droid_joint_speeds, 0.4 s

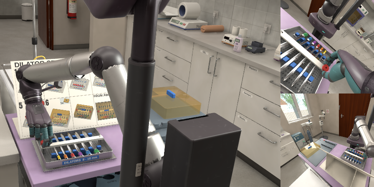R joints -17 42 14 68 5 104 -154, 459 216 57, 0 0 -100, -100 -8 0, 22, tips 15 28 125, 24 64 125, 6 66 125, -10 40 66, -21 39 60. Torso joints 609. Base. Camera -612 480 679, 80 -47 -36, -48 -87 8

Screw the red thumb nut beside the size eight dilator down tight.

[0.00, 0.00, 0.00, 0.00, 0.00, 0.00, 0.00, 0.94, 0.002, 0.011, -0.003, -0.001, -0.001, -0.001, 0.000, -0.005, -0.003, 0.000, -0.001, -0.003, 0.000, 0.000, -0.005, 0.000, 0.000, 0.000, 0.000]
